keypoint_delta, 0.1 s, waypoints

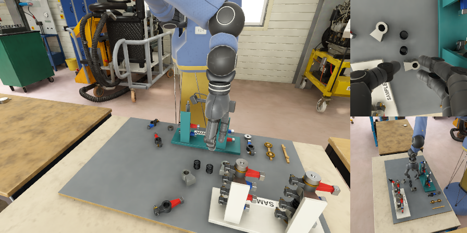R 127 381 481, 3 100 0, 47 -1 88, 31, tips 0 -27 177, 15 27 178, -15 27 178. Base. Camera 525, -1 51 86, 100 1 0

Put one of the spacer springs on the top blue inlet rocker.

R495557485502499500482500499t500499500i500500500m500500500 B500500500
